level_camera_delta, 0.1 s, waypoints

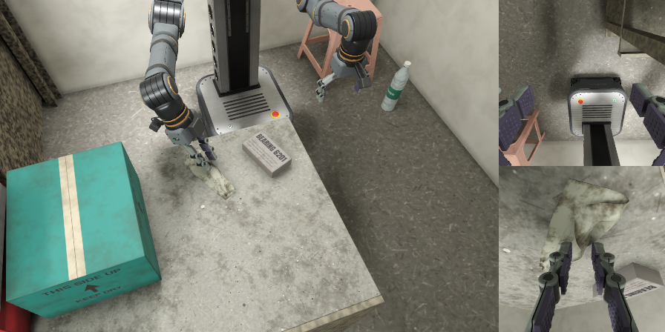R -103 775 525, 38 91 -15, 37 0 93, 24. L 261 762 738, 0 100 0, -95 0 -32, 106. Camera 1590, 1 84 55, 100 -1 0

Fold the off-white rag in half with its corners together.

R502505498500499500500 L500501500500500500500
